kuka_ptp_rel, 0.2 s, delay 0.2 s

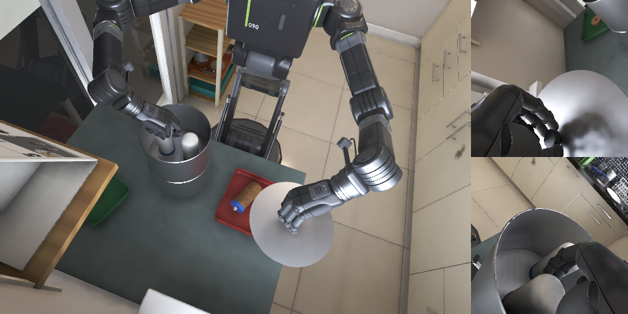R joints 88 39 -87 70 124 -82 -77, 507 -180 268, 0 1 -100, -27 96 1, 55, tips 15 12 124, 23 82 126, 7 82 126, -10 40 66, -21 39 59. L joints 78 29 -38 52 78 -81 -61, 662 252 362, 30 3 -95, -37 93 -9, 16, tips 14 -32 124, 21 -63 125, 4 -63 125, -12 -59 122, -28 -61 109. Torso joints 386. Base. Camera 925 129 1028, -48 -8 -87, -33 94 9

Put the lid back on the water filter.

R: PTP_REL {A1 0.01, A2 -0.13, A3 -0.05, A4 -0.21, A5 0.03, A6 -0.03, A7 -0.07}
L: PTP_REL {A1 0.06, A2 -0.09, A3 -0.01, A4 -0.29, A5 0.00, A6 0.03, A7 -0.17}
L: GRIP(1.3)
